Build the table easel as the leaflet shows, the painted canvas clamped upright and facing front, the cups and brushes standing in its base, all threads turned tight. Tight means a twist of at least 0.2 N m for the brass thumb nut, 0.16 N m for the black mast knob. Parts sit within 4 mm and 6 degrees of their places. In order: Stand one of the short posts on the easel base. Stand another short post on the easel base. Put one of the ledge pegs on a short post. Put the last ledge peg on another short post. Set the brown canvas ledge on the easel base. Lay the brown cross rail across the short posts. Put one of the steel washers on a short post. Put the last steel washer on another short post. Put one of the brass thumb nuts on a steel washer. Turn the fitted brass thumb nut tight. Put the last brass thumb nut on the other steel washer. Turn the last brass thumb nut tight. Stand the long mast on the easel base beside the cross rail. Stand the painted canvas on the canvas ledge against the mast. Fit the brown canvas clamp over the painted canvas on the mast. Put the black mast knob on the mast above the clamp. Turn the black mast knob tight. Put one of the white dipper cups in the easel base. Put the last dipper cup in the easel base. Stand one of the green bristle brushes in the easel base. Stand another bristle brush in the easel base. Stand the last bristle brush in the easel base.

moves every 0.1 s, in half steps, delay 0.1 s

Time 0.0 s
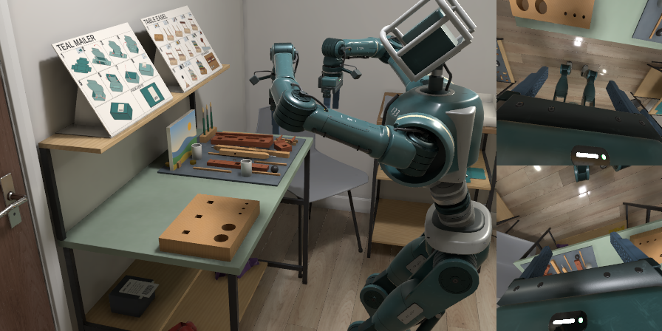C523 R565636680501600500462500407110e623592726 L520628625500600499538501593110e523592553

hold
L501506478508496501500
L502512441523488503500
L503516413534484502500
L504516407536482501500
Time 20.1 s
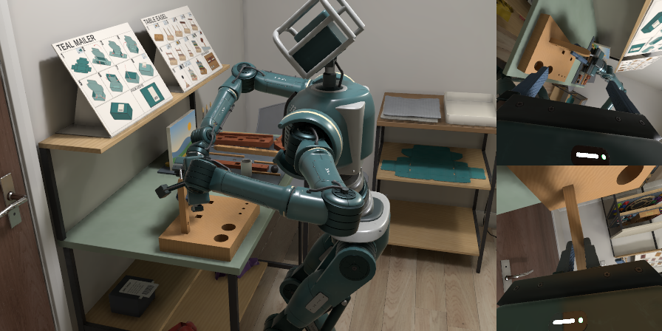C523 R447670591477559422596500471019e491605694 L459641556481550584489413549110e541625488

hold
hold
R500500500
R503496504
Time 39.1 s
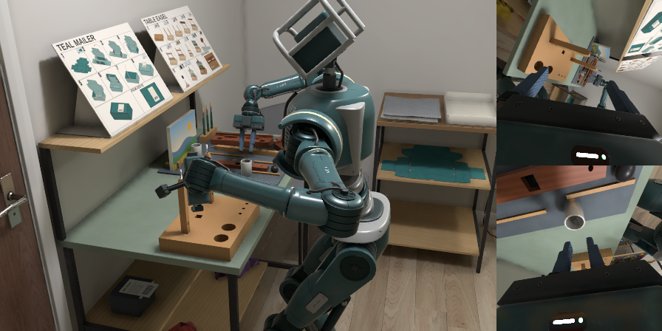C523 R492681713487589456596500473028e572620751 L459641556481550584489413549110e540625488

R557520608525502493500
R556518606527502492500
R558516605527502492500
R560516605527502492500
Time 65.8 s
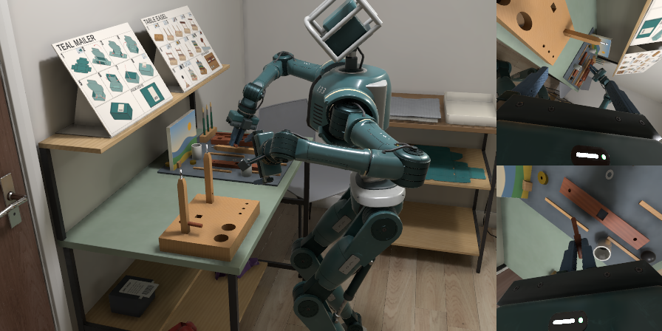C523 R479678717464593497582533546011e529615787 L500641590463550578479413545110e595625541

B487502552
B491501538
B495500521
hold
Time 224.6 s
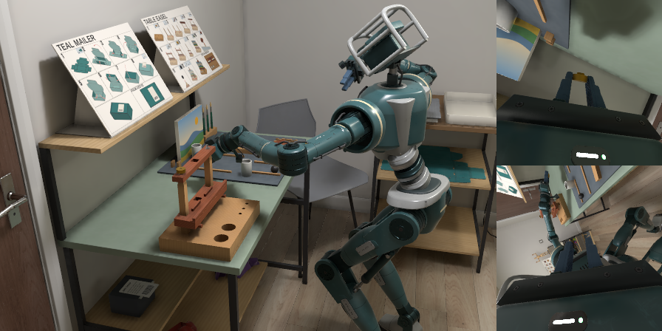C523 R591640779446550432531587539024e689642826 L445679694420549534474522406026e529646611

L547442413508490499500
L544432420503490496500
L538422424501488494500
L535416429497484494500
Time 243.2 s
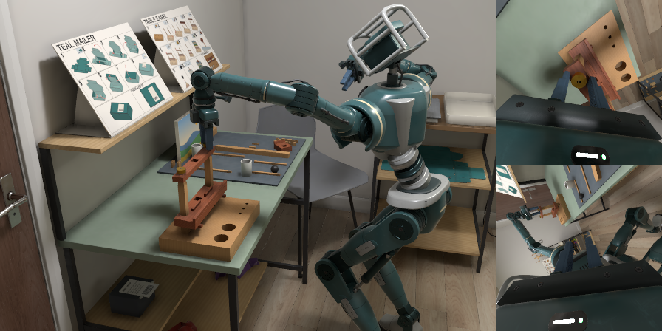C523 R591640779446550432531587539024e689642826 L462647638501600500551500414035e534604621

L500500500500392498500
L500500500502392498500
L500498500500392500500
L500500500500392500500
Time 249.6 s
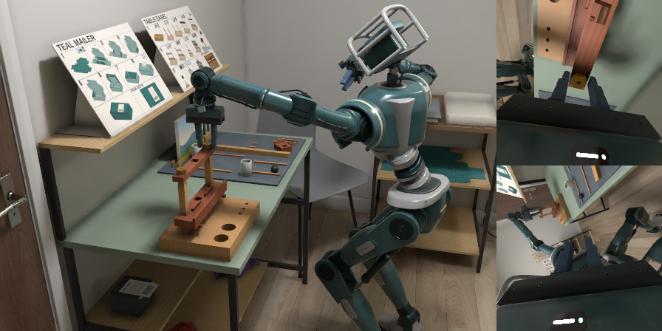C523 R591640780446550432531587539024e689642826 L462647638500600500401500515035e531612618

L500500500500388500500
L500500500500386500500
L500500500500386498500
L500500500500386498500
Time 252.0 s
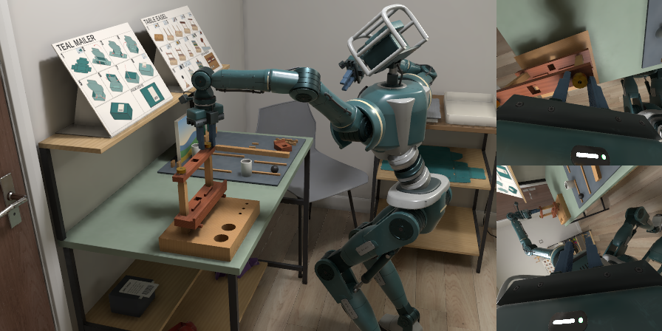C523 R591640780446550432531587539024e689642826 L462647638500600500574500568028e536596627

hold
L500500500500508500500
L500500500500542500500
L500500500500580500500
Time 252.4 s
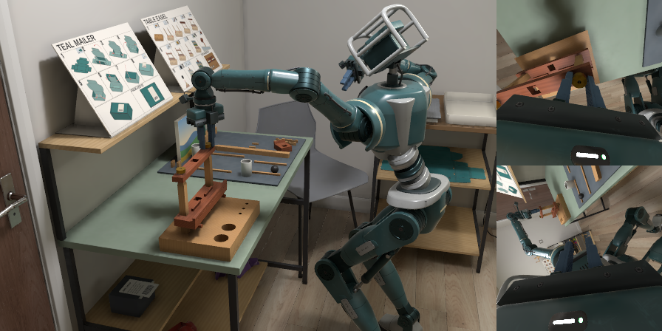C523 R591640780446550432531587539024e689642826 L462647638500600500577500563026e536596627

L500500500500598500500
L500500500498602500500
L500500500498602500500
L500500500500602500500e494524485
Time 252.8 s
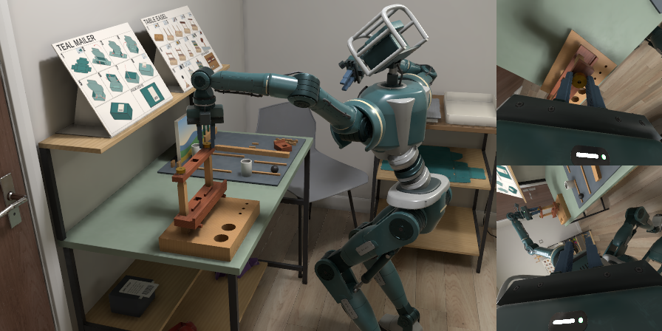C523 R591640780446550432531587539024e689642826 L462647638500600500600500498026e535599624

L500500500500602500500
L500500500500604500500
L500500500500604502500
L502500500500602502500
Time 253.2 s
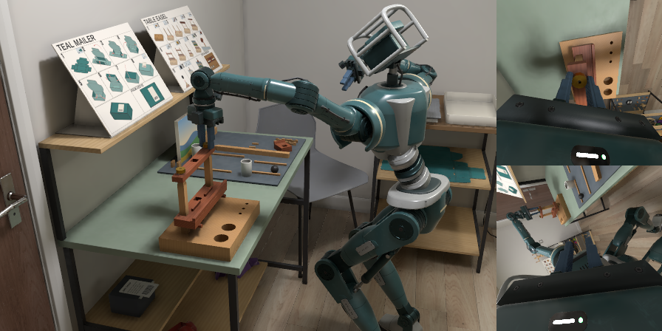C523 R591640780446550432531587539024e689642826 L462647638500600500571500430026e534603622

L502500500500602502500
L500500500500602500500
L500498500498604500500
L500500500500600502500
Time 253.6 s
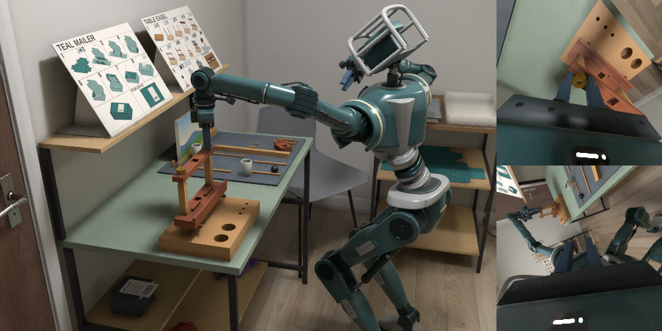C523 R591640780446550432531587539024e689642826 L462647638501600500505500400026e533606620

L500500500500576502500
L500500500500556500500
L500500500500566500500
L500500500500588500500
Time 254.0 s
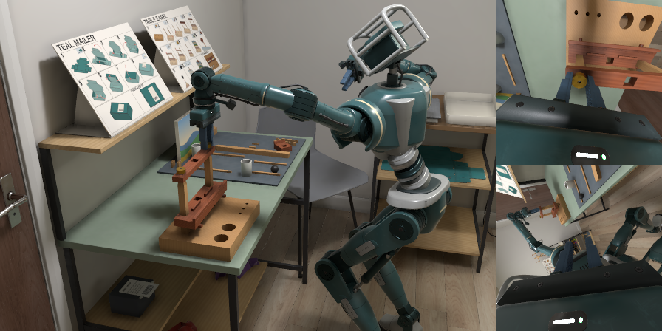C523 R591640780446550432531587539024e689642826 L462647638500600500452500412026e533608619

L500500500500600500500
L500500500500602502500
L500500500500604502500
L500500498500604500500e494516497
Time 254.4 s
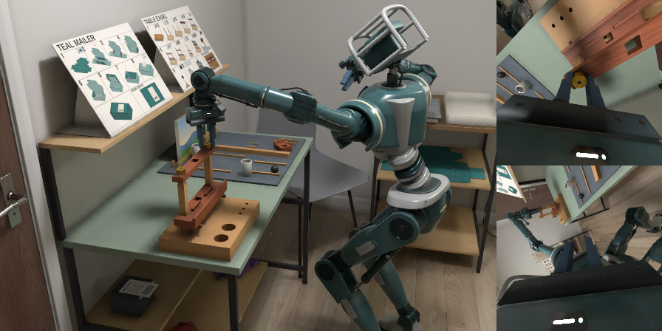C523 R591640780446550432531587539024e689642826 L462647638500600500406500466026e532610619

L500500498498602500500
L500500500498602502500
L500500500500602502500
L500500500500602500500
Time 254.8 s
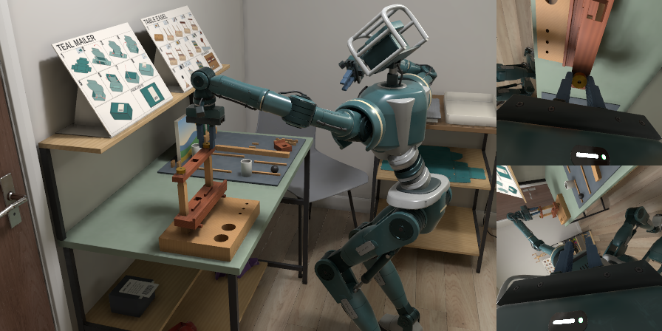C523 R591640780446550432531587539024e689642826 L462647638500600500408500539026e531613618

L500500500500602500500
L500500500500604502500
L500500500500604502500
L500500500498596502500
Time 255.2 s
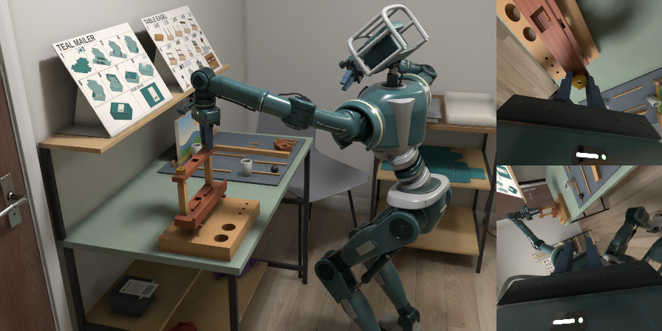C523 R591640780446550432531587539024e689642826 L462647638500600500460500591026e531614618

L500500500500560500500
L500500500500524500500
hold
hold
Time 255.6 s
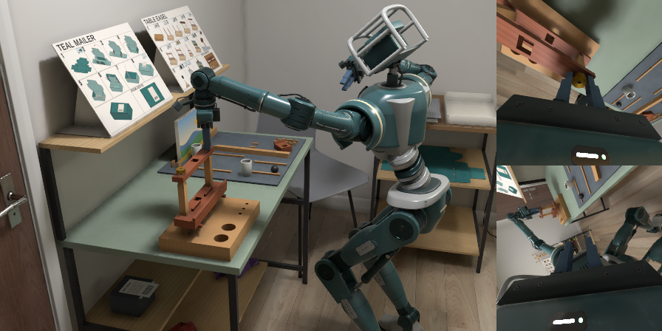C523 R591640780446550432531587539024e689642826 L462647638500600500495500600026e530614618

L500500500500498500510
hold
L500500500500500500500
hold
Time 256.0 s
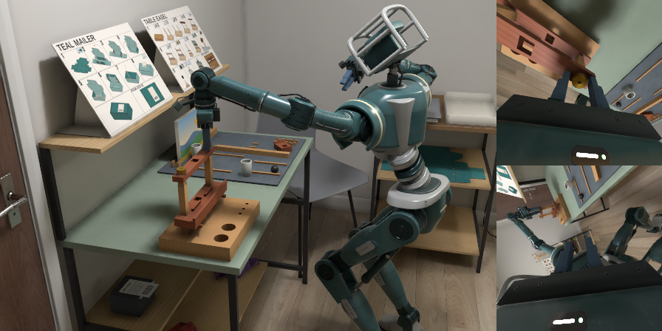C523 R591640780446550432531587539024e689642826 L462647638500600500495500600036e530614618

L500500500500492500500
L500500500500454500500
L500500500500414500500e500500500
L500500500500394500500
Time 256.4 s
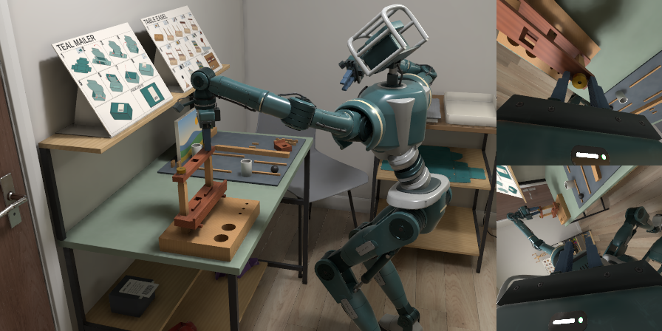C523 R591640780446550432531587539024e689642826 L462647638500600500473500596036e531614618

L500500500502390498500
L500498500502390498500
L500498500500390500500
L500500500500390500500
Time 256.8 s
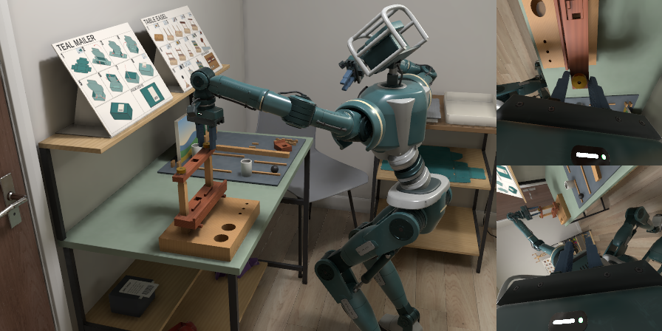C523 R591640780446550432531587539024e689642827 L462647638501600500412501548036e531613618

L500500500502390500500e502500498
L500500500502388500500
L500500500500388498500
L500500500500390498500
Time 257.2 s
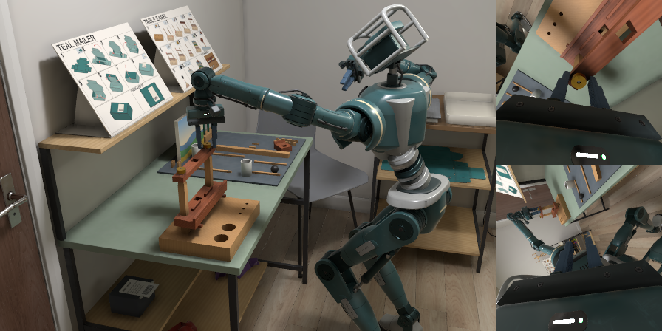C523 R591639779446550432531587540024e689642827 L462647638500600500405500469036e532612618

L500500500500390500500
L500500500500390500500
L500500500502388500500
L500500500502388500500
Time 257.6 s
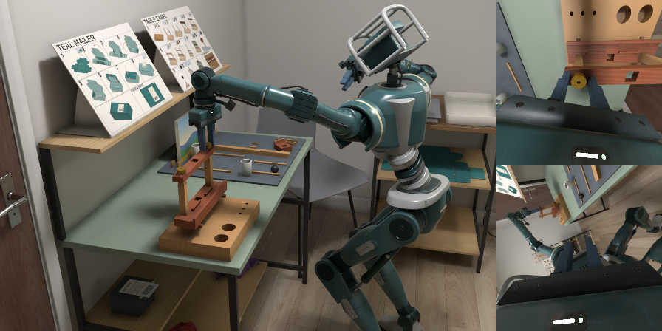C523 R591640779446550432531587539024e689642826 L462647638500600500457500410036e533609619

L500500500502390498500
L500500500500390498500e501488508
L500500500500390498500
L500500500500390500500
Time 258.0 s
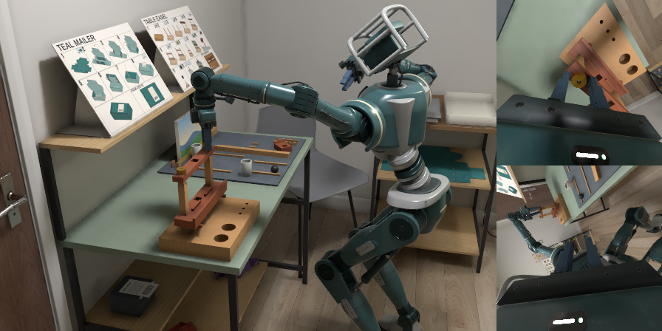C523 R591640780446550432531587539024e689642826 L462647638500600500535500406036e533606620

L500498500500388500500
L500500500502388498500
L500500500502390498500
L500500500500390500500
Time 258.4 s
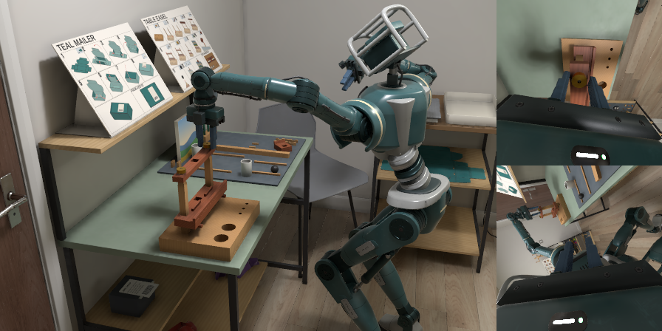C523 R591640780446550432531587539024e689642827 L462647638500600500592500462036e534603622

L500500500500390500500e503484510
L500500500500390498500
L500500500502396498500
L500500500500434500500
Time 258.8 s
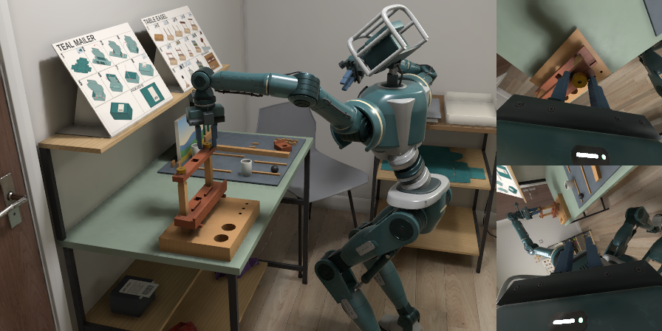C523 R591639779446550432531587540024e689642827 L462647638501600500592500540036e535599625

L500500500500476500500
L500500500500496500500
hold
hold
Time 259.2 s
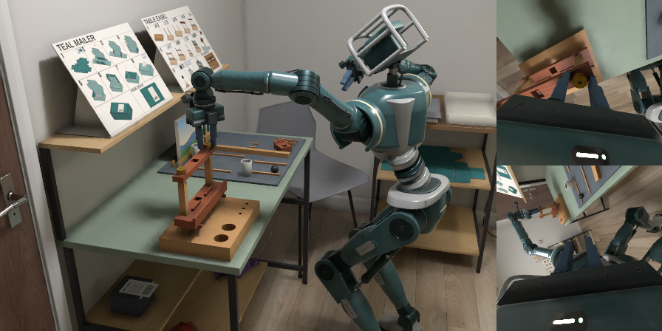C523 R591640779446550432531587539024e689642827 L462647638500600500582500557036e536597626

L500500500500502500465
hold
L500500500500500500500
hold
L500500500500506500500
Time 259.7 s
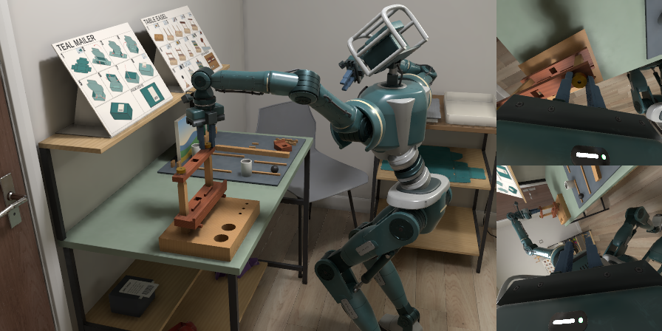C523 R591640780446550432531587539024e689642827 L462647638500600500582500557026e536597626

L500500500500540500500
L500500500500578500500
L500500498500596500500
L500500498500600502500
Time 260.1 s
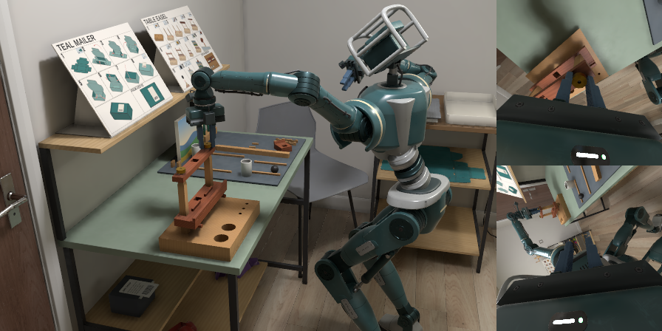C523 R591640780446550432531587539024e689642827 L462647638500600500595500531026e535599625

L500500500500600502500
L500500500498600502500
L500500500498600500500
L500500500500602500500
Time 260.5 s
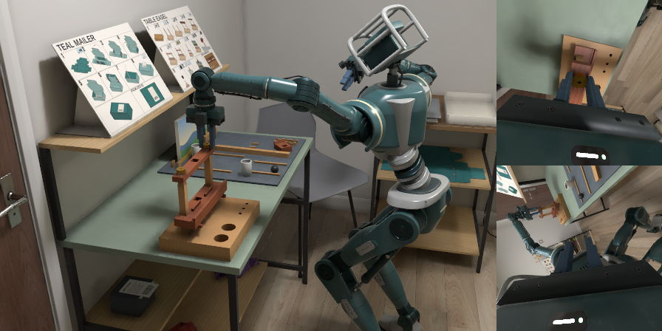C523 R591640780446550432531587539024e689642827 L462647638500600500592500460026e535602622

L500500500500602500500
L500500500500600502500e494520489
L500500500500600502500
L500500500500600502500
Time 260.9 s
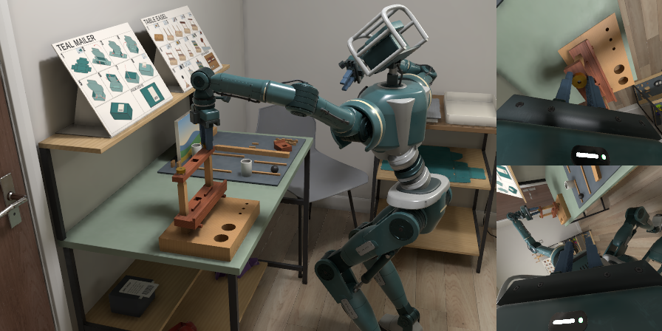C523 R591640780446550432531587539024e689642827 L462647638500600500541500409026e534606621

L500500500500600500500
L500500500500596500500
L500500500500576500500
L500500500500556502500
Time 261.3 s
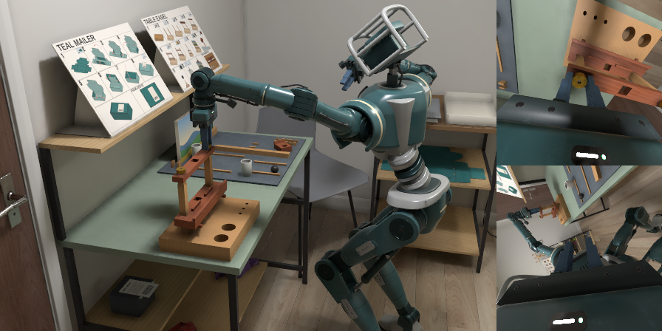C523 R591640780446550432531587539024e689642827 L462647638501600500470500405026e533608620

L500500500500566502500
L500500500500586500500
L500500500500598500500
L500500500500600500500
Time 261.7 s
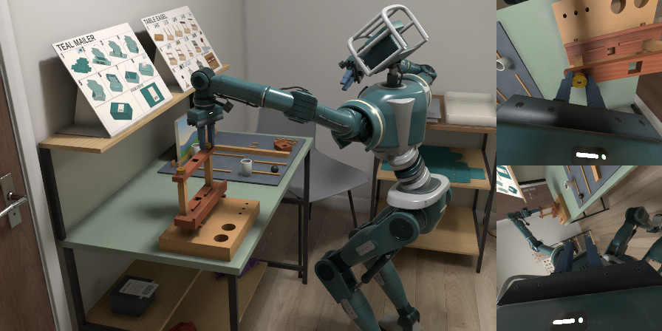C523 R591640780446550432531587539024e689642827 L462647638500600500427500432026e532610619

L500500500500600502500
L500500500500600502500
L500500500500600500500
L500500500498600500500e494514497
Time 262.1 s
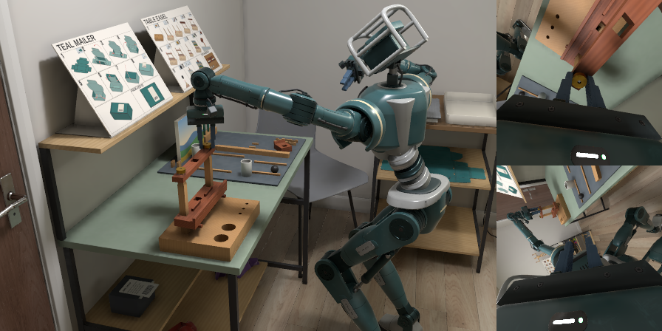C523 R591640780446550432531587539024e689642827 L462647638500600500400500498026e532612618

L500500500498600502500
L502500498500602502500
L500500498500602500500
L500500500500600500500
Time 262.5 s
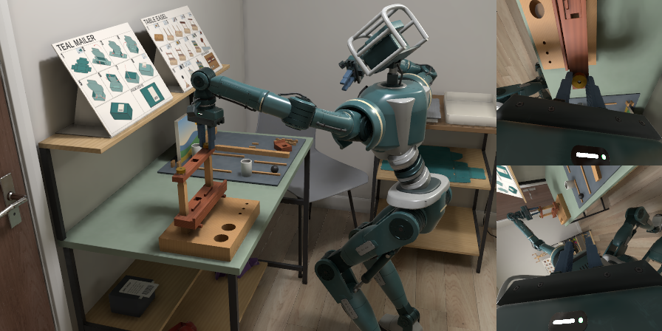C523 R591640780446550432531587539024e689642826 L462647638500600500425500566026e531614617

L500500500498600500500
L500500500500594502500
L500500500500560500500
hold
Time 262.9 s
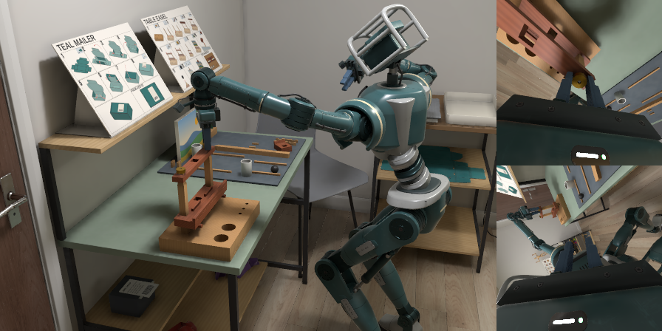C523 R591640780446550432531587539024e689642826 L462647638500600500487500599026e530615617

L500500500500504500500
hold
hold
L500500498500500500510
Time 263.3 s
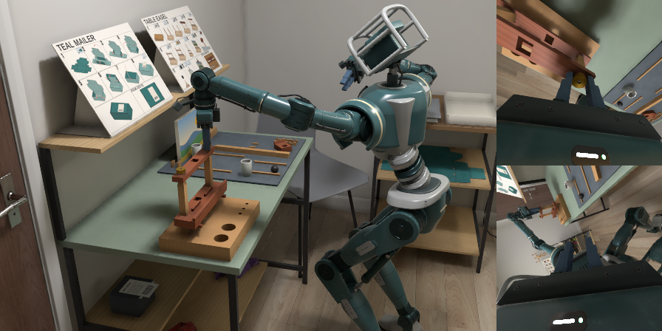C523 R591640780446550432531587539024e689642826 L462647638500600500497500600026e530615617

hold
hold
hold
L500500502500474500500
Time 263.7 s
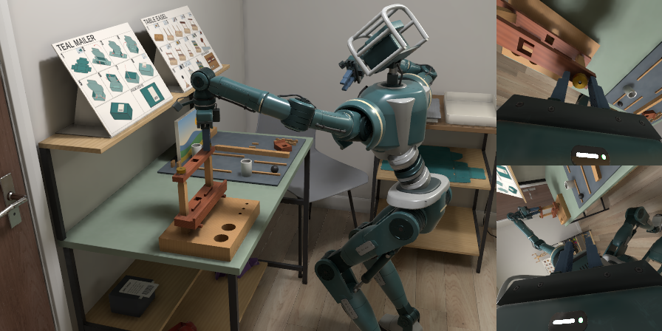C523 R591640779446550432531587539024e689642826 L462647638500600500497500600036e530615617

L500500502500430500500
L500500500500398500500
L500500500500388498500e500498502
L500500500502386498500
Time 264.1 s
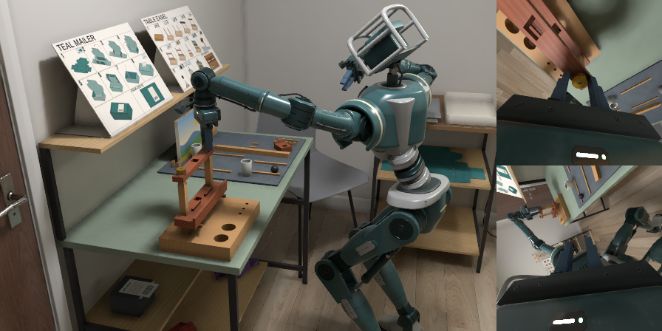C523 R591640780446550432531587539024e689642826 L462648638500600500455500589036e531614617

L500500500502386500500
L500498500500386500500
L500498500500388500500
L500500500500386498500
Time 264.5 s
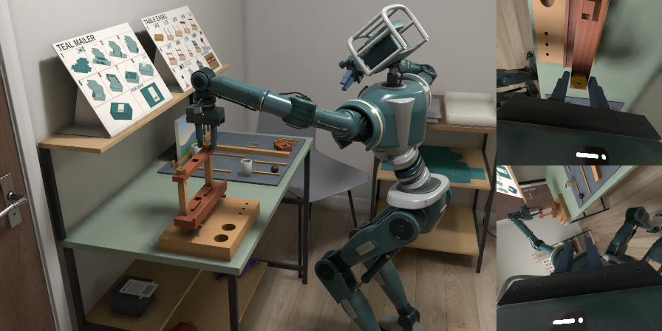C523 R591640779446550432531587539024e689642826 L462647638500600500404500527036e531613618

L500500500502386498500
L500500500502386500500
L500500500500386500500e502496500
L500500500500386500500
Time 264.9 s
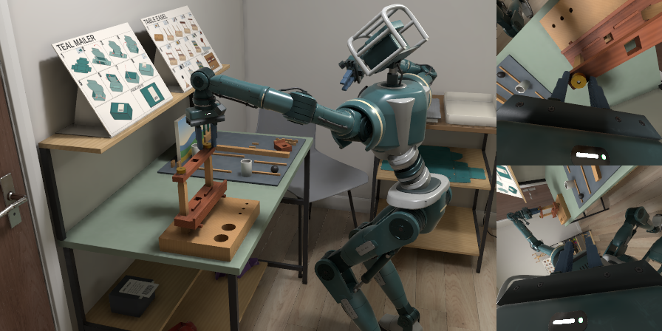C523 R591640780446550432531587539024e689642826 L462647638500600500415500447036e532610618

L500502500500386498500
L500500500500386498500
L500500500500386500500
L500500500502386500500
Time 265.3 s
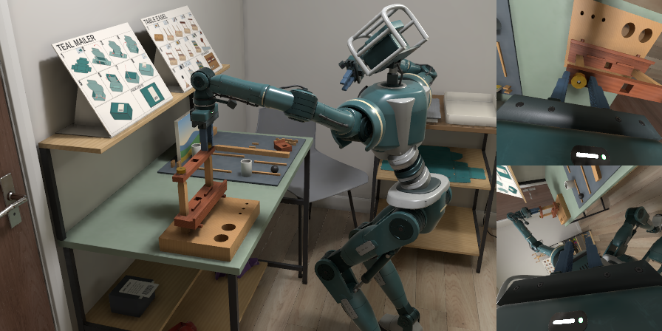C523 R591640779446550432531587539024e689642826 L462648638501600500482500402036e533608619

L500498500502388500500
L500498500500388498500
L500500500500386498500
L500500500500386500500e503488508
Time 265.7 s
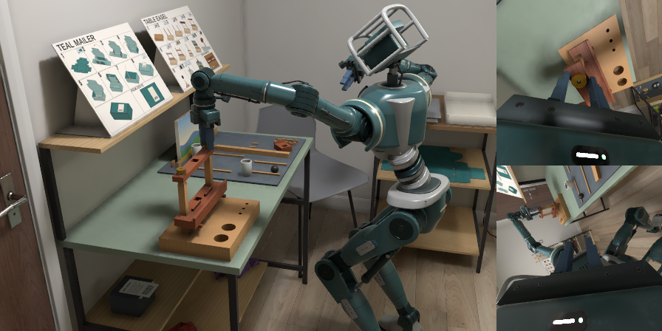C523 R591640779446550432531587539024e689642826 L462647638500600500560500420036e534605621

L500500500500386500500
L500500500502386500500
L500500500502386498500
L500500500500412498500
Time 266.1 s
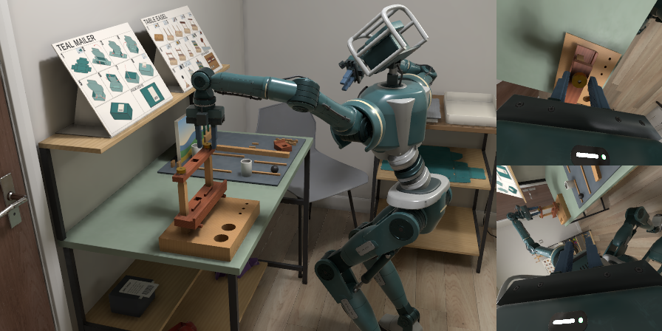C523 R591640780446550432531587539024e689642827 L462647638500600500600500491036e535601623

L500500500500456500500
L500500500500488500500
hold
hold
